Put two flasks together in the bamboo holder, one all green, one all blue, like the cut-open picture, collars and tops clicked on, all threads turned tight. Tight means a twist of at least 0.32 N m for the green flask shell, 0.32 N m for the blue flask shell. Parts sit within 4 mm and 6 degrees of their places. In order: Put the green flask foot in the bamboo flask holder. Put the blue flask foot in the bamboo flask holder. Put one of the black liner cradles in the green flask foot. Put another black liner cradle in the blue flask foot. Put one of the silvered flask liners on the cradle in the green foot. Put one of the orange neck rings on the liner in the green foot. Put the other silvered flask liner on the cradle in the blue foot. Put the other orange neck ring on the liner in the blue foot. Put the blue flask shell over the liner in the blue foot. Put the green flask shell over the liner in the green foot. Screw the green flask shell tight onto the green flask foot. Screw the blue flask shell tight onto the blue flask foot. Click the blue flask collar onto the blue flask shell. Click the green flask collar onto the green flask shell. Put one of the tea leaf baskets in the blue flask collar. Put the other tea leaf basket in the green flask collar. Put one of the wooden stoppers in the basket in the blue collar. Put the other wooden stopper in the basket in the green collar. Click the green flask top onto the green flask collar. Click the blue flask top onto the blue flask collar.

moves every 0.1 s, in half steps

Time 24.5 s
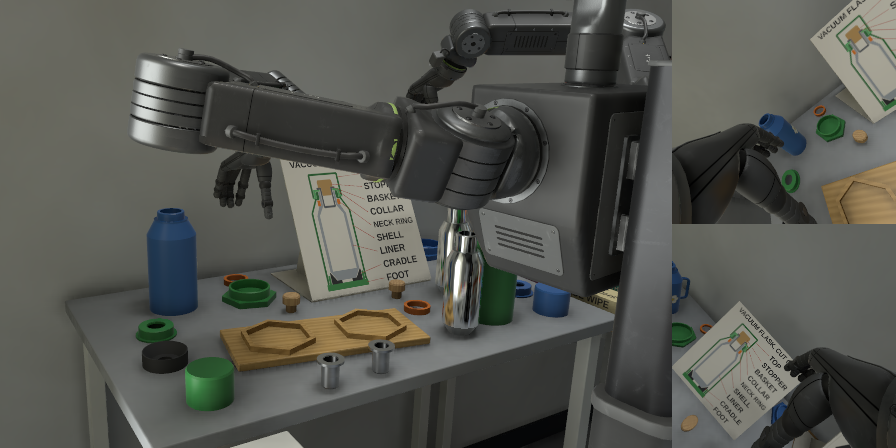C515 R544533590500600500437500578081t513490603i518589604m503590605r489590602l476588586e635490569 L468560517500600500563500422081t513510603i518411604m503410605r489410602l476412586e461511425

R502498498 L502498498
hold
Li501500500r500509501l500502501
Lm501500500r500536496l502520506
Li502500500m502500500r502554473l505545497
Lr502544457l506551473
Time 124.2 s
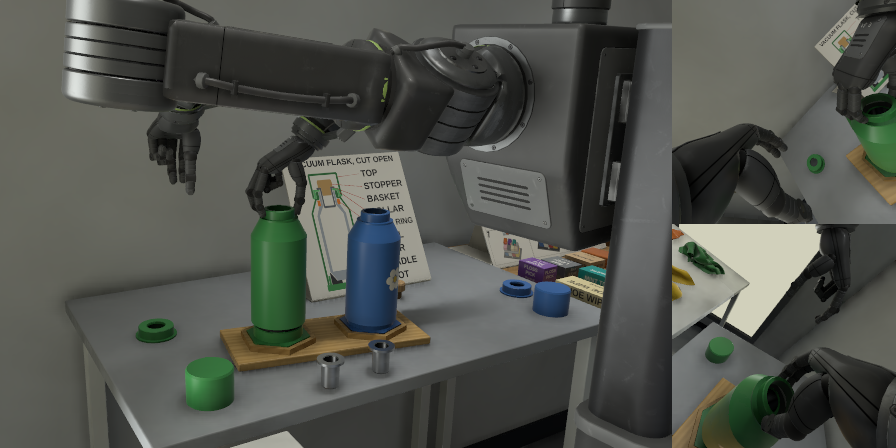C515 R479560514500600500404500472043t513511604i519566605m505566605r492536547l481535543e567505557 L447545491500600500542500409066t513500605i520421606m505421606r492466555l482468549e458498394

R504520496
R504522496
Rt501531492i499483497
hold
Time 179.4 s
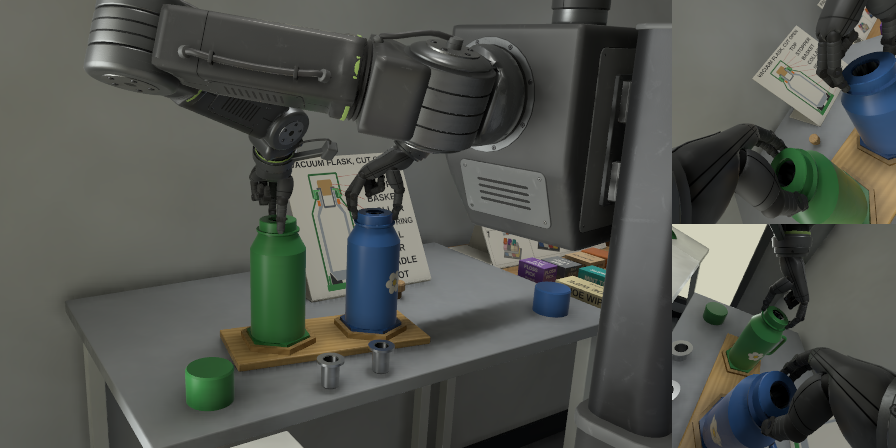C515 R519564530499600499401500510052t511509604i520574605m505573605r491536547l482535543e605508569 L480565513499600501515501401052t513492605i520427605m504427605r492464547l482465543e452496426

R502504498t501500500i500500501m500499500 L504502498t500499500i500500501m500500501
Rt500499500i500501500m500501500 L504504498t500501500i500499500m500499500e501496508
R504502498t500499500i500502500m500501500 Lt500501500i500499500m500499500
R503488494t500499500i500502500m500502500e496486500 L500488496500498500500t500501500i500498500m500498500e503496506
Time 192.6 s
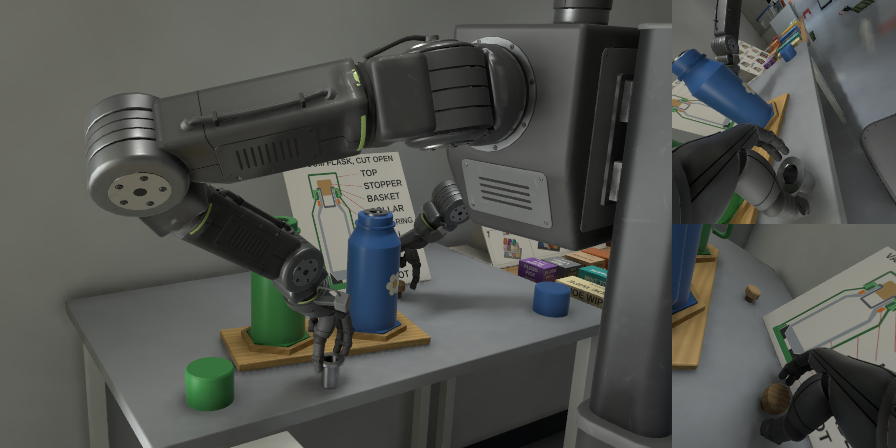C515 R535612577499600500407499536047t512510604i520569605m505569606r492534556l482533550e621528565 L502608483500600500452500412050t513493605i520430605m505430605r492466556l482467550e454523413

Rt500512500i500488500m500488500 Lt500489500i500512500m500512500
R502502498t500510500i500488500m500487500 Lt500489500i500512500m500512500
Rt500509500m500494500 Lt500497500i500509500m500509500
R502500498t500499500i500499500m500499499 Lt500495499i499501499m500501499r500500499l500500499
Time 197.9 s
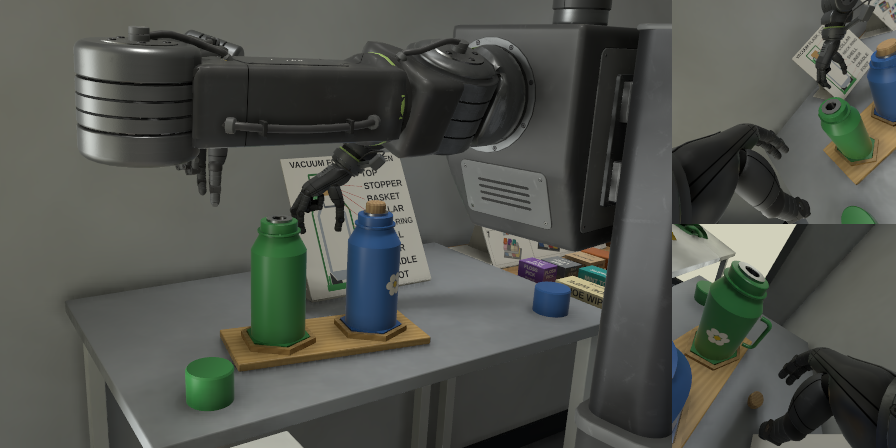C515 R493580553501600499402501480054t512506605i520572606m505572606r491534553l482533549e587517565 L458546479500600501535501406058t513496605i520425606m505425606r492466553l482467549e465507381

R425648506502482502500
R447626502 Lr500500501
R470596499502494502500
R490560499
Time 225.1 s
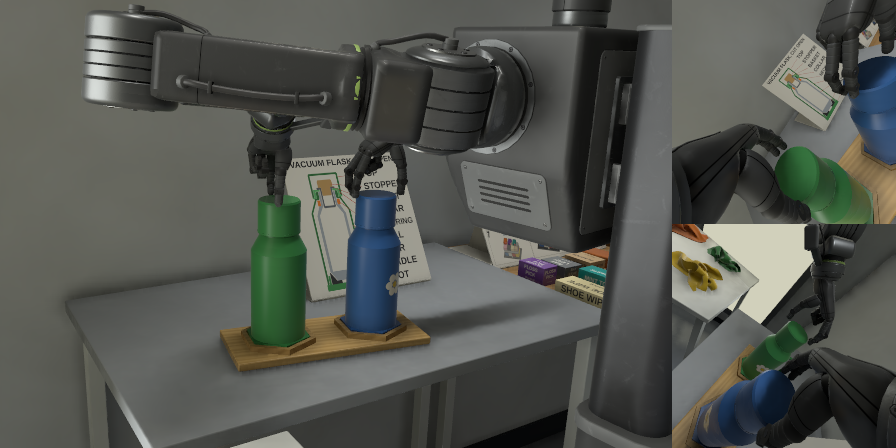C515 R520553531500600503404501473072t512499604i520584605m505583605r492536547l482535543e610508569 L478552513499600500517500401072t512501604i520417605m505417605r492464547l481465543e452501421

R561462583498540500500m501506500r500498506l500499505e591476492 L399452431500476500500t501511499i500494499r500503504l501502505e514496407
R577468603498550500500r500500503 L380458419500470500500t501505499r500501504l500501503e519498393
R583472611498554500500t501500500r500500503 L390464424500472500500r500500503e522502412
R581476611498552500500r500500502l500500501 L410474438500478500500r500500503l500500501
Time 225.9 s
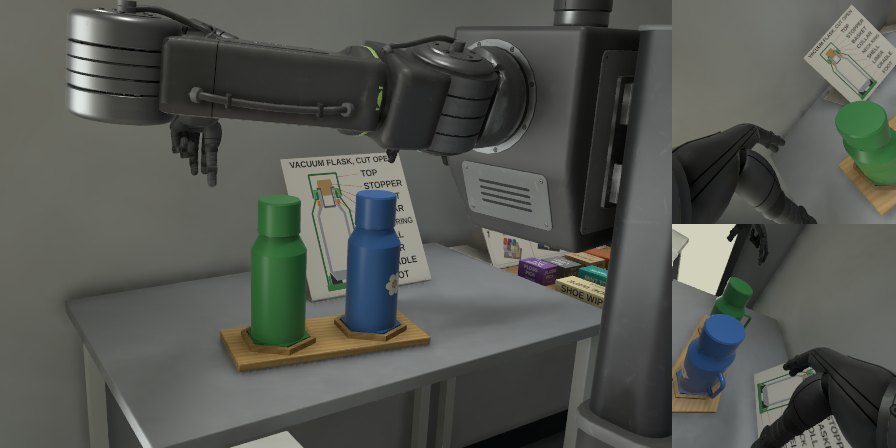C515 R540545558500600501402500518081t513489603i520589604m505589606r492534554l482534549e638505564 L453543496500600500536500407081t513510603i520411604m505410605r492466555l482467549e456501399

Ll500500501
R504498502r500499501 Ll500500501
hold
hold
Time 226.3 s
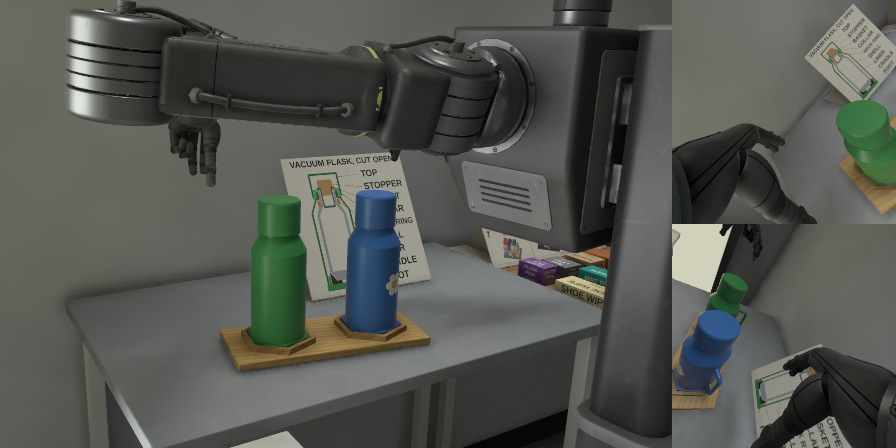C515 R541545560500600501402500520081t513489603i520589604m505589606r492534555l482533550e638505563 L453543496500600500537500407081t513510603i520411604m505410605r492466555l482467550e456501399

hold
hold
hold
hold
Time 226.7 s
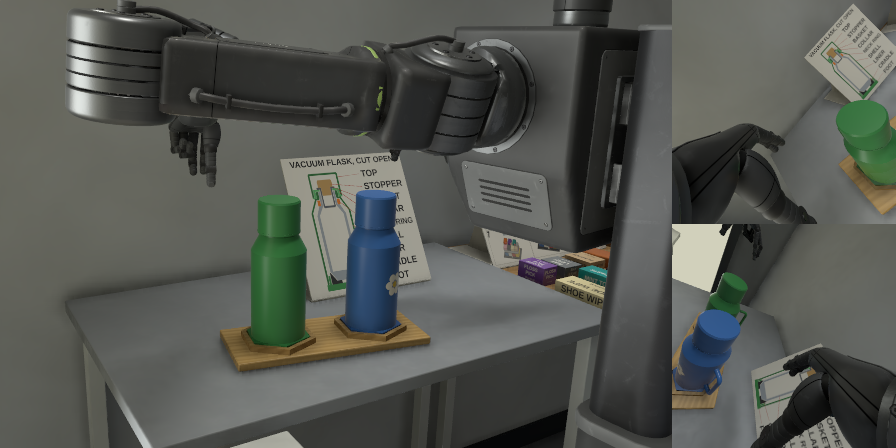C515 R541545560500600501402500520081t513489603i520589604m505589606r492534556l482533550e638505563 L453543496500600500537500407081t513510603i520411604m505410605r492466555l482467550e456501399

hold
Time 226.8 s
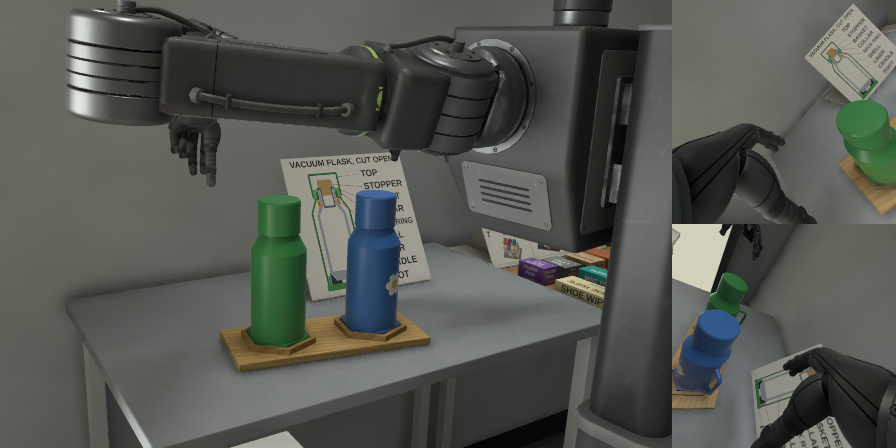C515 R541545560500600501402500520081t513489603i520589604m505589606r492534556l482533550e638505563 L453543496500600500537500407081t513510603i520411604m505410605r492466555l482467550e456501399

hold
hold
hold
hold
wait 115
done
